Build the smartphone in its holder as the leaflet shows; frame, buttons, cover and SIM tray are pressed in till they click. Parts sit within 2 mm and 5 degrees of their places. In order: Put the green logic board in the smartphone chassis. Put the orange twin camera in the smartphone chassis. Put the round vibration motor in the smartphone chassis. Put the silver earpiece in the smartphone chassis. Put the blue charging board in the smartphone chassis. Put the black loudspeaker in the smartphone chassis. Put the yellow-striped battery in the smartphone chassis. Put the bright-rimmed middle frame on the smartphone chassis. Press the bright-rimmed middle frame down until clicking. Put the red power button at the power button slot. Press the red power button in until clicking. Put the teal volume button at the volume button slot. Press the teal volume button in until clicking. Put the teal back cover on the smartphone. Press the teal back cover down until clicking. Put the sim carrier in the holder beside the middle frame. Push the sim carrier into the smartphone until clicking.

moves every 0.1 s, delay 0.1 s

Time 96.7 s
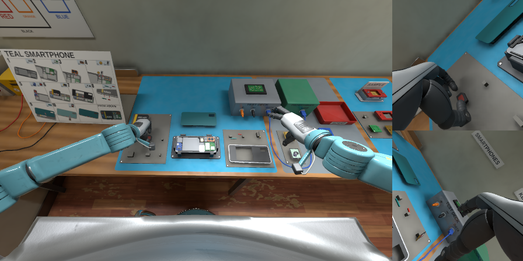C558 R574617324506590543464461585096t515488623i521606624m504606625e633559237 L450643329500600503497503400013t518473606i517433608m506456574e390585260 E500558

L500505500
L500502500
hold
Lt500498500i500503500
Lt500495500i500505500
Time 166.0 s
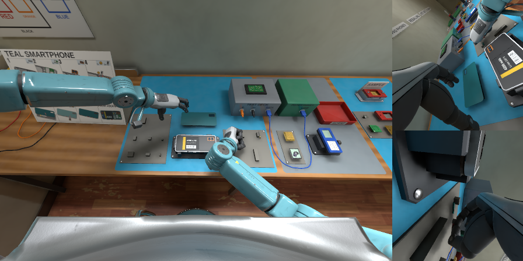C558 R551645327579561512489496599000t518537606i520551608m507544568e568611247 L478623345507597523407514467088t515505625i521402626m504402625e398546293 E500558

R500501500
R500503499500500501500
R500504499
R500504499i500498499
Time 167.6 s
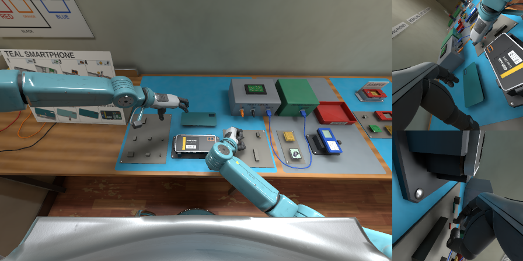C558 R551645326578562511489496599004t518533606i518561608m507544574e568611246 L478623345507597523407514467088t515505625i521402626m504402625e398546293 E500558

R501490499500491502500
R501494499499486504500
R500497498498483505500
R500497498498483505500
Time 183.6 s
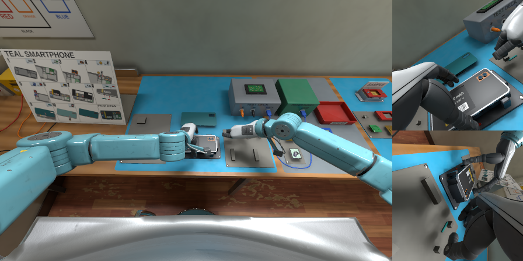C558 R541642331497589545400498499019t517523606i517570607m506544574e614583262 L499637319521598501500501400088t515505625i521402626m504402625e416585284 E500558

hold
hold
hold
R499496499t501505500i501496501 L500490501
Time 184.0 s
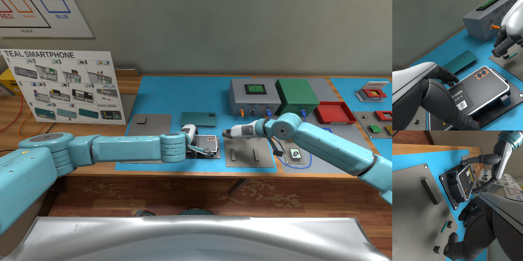C558 R541642331497589545400498499019t517523606i517570607m506544574e614583262 L499638319521598501500501400088t515505625i521402626m504402625e416585284 E500558

R496491497501500500500 L499480502500502500500
R491488495502500500500i501496500 L496475505501507502500e492483510
R486489492503500500500t500499499i500499499 L493477509502512504500e489478512
R482492488503500500500t500501499i500497499m500500498 L492481512502516505500e486477510
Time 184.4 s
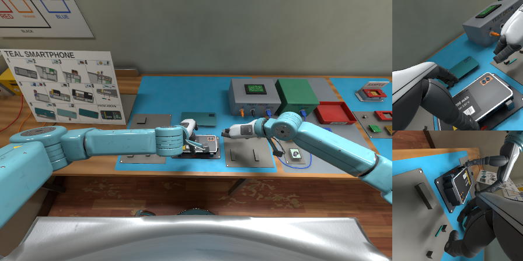C558 R538638330497588547400498499012t517528606i518566608m506544574e614583261 L498630321519598501493502400088t515505625i521402626m504402625e414582286 E500558

R478494486504500501500t500501500i500499500m500500501 L490487513502517506500e485478507
R476495486505500501500t499500500i500498500m500499500 L490490513503517505500e486480505
R476497485505500501500t500501501i500500501m500500501 L490492512504517505500e486481504
R476499485505501501500 L490493512504518505500
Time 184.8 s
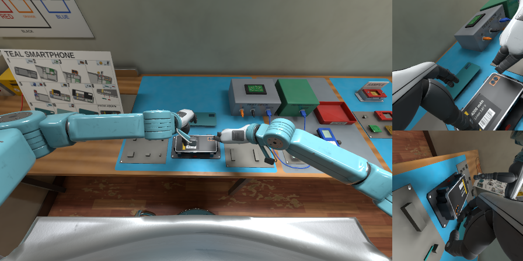C558 R529635324497585552400497499011t517528606i518564607m506543574e612586259 L494625326511599501469505405088t515505625i521402626m504402625e408573290 E500558

R476500485505501501500i500501500 L490494513504518504500
R476501485505500501500 L490495513504517504500
R476502485505500500500 L490497512505517504500
R476503485505500500500 L490497512505518503500
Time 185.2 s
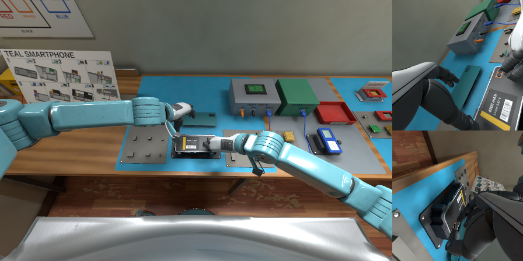C558 R519635318496581559400495499010t517529607i518565608m506543574e606594255 L489622332505600505445508417088t515505625i521402626m504402625e403565290 E500558

R476504485505500501500 L489497512505517503500
R476505486505500501500 L489498512505517503500
R477506486505500501500 L490499512506517503500
R478508486504501500500 L489500512506518502500e494481502
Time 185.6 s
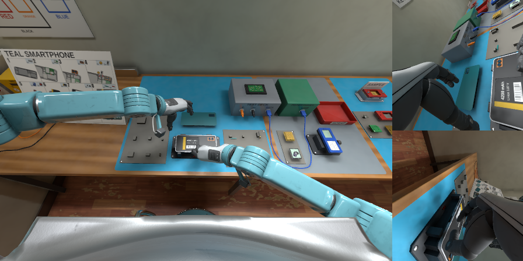C558 R508637312495576564400495499010t517529607i518565608m506543574e598601249 L485621337503599512425510435088t515505625i521402626m504402625e399559290 E500558

R479510487504501500500 L489500512505518502500
R483512489504500501500 L489500512505517501500
R488512492 L490502511506516501500
R493510495501500500500 L492504509505513500500
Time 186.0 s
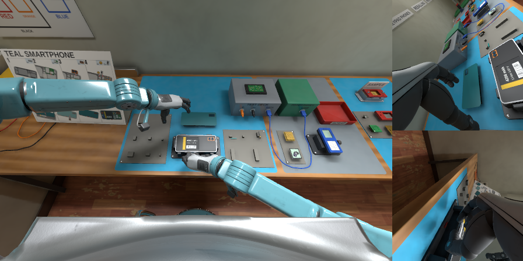C558 R501641307495573569400494500010t517529607i518565608m506544574e590606242 L480621342505598519411513457088t515505625i521402626m504402625e397550291 E500558

R496507498501500500500 L495504506503509500500
R499505499 L497503504502505500500
R500503500
hold
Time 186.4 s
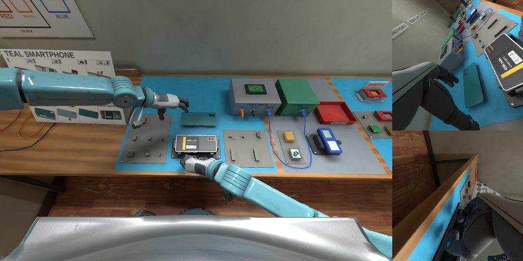C558 R499644306495572569400494500010t517529607i518565608m506544574e588608240 L478623345508597523406515468088t515505625i521402626m504402625e398545293 E500558

R499500500
L500500500
hold
R500501501
R500504505
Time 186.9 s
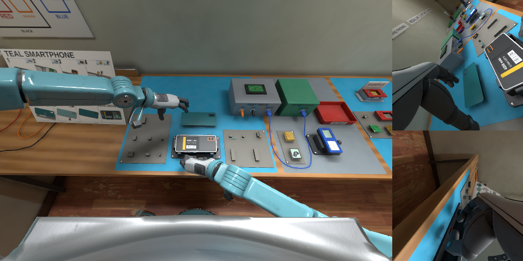C558 R499644306495572569400494500010t517529607i518565608m506543574e588608240 L478623345508597523406515468088t515505625i521402626m504402625e398545293 E500558

R500507509501500500500
R500507509
R500504507
R500502504
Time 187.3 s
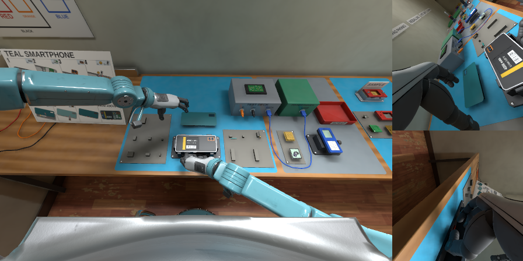C558 R499646309495571570400494499010t517529607i518565608m506544574e587608242 L478623345508597523406515468088t515505625i521402626m504402625e398545293 E500558

hold
Rt501499500
Rt501502500i500497500
Rt501504500i500495500
hold
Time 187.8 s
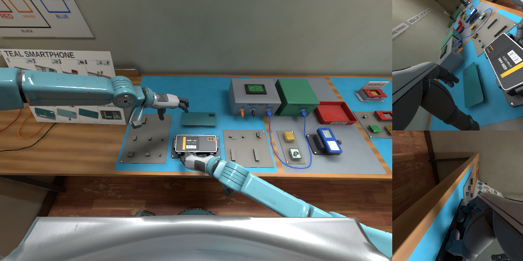C558 R499647310495571570400494499010t517530606i518565608m506543574e587608243 L478623345508597523406515468088t515505625i521402626m504402625e398545293 E500558

Rt501503500i501495500
Rt501502500i501495500
Rt501502500i501495500
Rt501498500i500499499
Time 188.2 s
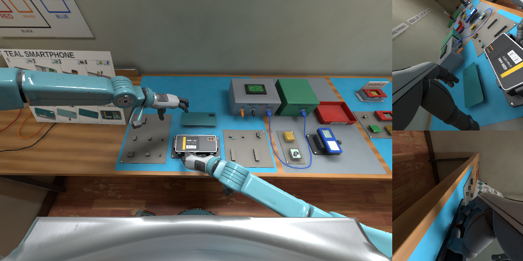C558 R499647310495571570400494499003t517533606i519559608m506543574e587608243 L478623345508597523406515468088t515505625i521402626m504402625e398545293 E500558

Rt501501499i500498498m500500499
Rt501502499i500497498m500500497
Rt501503499
Rm500500497
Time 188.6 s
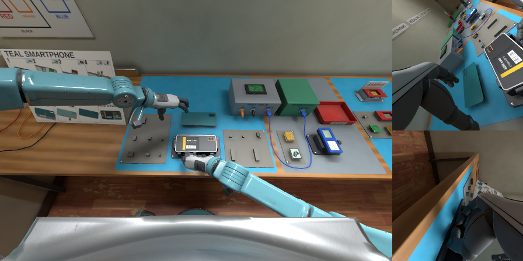C558 R499647310495571570400494499003t517533606i518558608m506544572e587608243 L478623345508597523406515468088t515505625i521402626m504402625e398545293 E500558

Ri501496498m500500497
Rm500500497
R500501499
R500499498m500500497
R500497495
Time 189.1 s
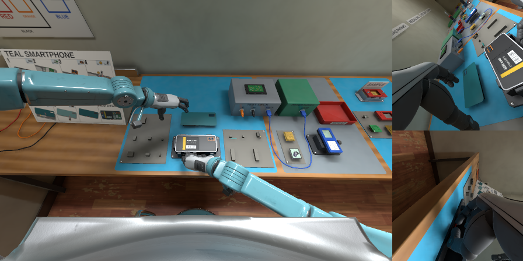C558 R499647310495571570400494499003t517534606i519559608m506544568e587608242 L478623345508597523406515468088t515505625i521402626m504402625e398545293 E500558

R500494493m500500497
R500490493t500501499i500497499m500501499
R500485498502499499500m500500501
R500482503504498499500m500500502
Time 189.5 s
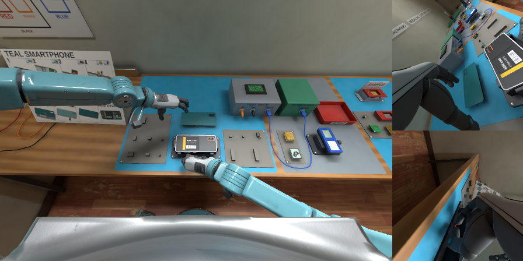C558 R499644307495571570400494499003t518534606i518558608m506544565e588608241 L478623345508597523406515468088t515505625i521402626m504402625e398545293 E500558

R500488505505497499500
R500497505504497498500
R500501504503498498500
hold
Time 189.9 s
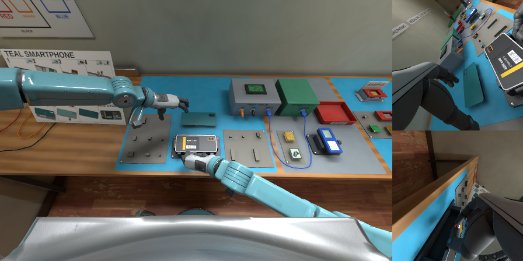C558 R499639309494568573400495496003t518534606i518558608m506544567e589607243 L478623345508597523406515468088t515505625i521402626m504402625e398545293 E500558

R500500501501499500500
hold
hold
hold
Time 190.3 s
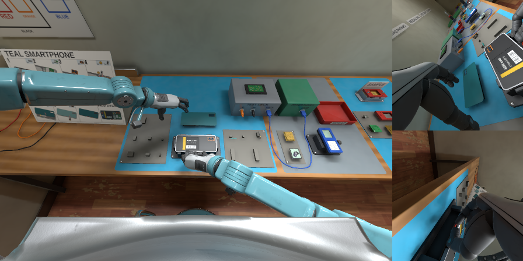C558 R499639310493566575400497494003t518534606i518558608m506544567e589607244 L478623345508597523406515468088t515505625i521402626m504402625e398545293 E500558

R500500500499500500500
hold
R500500500499499500500
hold
R500499501499499499500
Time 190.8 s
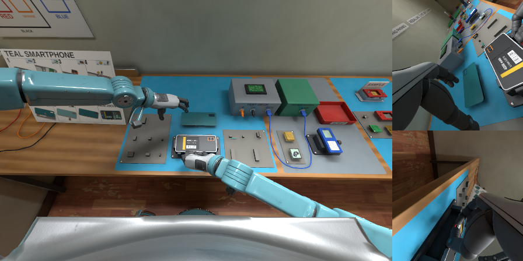C558 R499640310493567574400497493003t518534606i518558608m506544567e590606244 L478623345508597523406515468088t515505625i521402626m504402625e398545293 E500558

hold
hold
R500500500499499500500
hold
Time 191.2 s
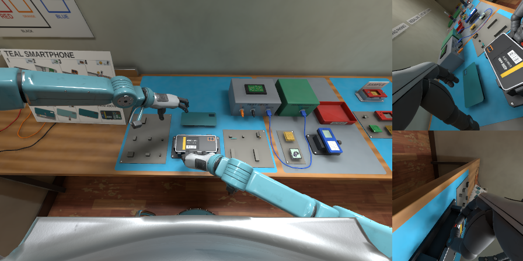C558 R499639310493568573400498493003t518534606i518558608m506544567e590606246 L478623345508597523406515468088t515505625i521402626m504402625e398545293 E500558

R500500500499499499500
hold
hold
R499500501499499500500
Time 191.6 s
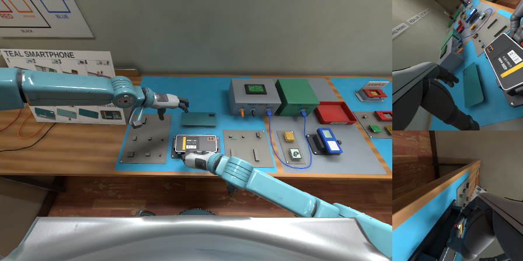C558 R499639310493569572400498491003t518534606i518558608m506544567e590606247 L478623345508597523406515468088t515505625i521402626m504402625e398545293 E500558

hold
R500500501499499499500
hold
hold
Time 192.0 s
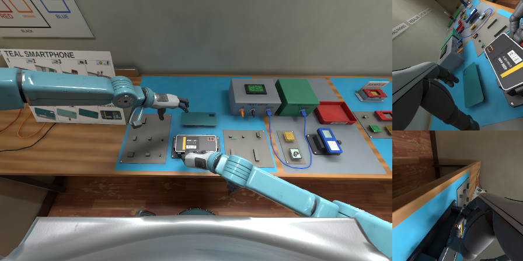C558 R499639310492570571401499490003t518534606i518558608m506544567e590605249 L478623345508597523406515468088t515505625i521402626m504402625e398545293 E500558

hold
R500499501499499499500
hold
hold
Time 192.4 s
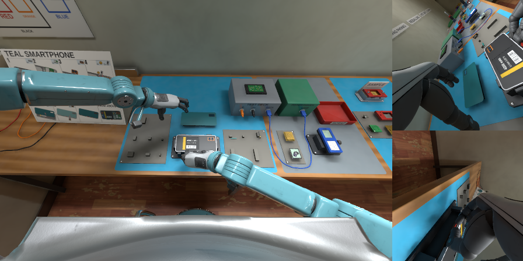C558 R499639310492570571401500489003t518534606i518558608m506544567e590605250 L478623345508597523406515468088t515505625i521402626m504402625e398545293 E500558

hold
hold
R500500500499500500500
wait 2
R501501500
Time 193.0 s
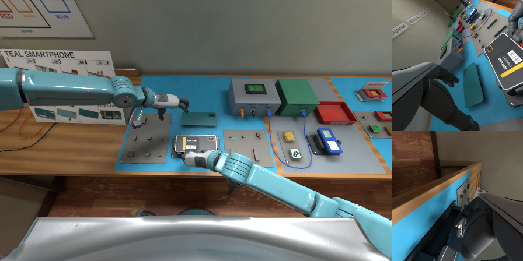C558 R499639310492571570401500489003t518534606i518558608m506544567e590605250 L478623345508597523406515468088t515505625i521402626m504402625e398545293 E500558

R501501500499500501500
hold
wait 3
R500500500499500500500
hold
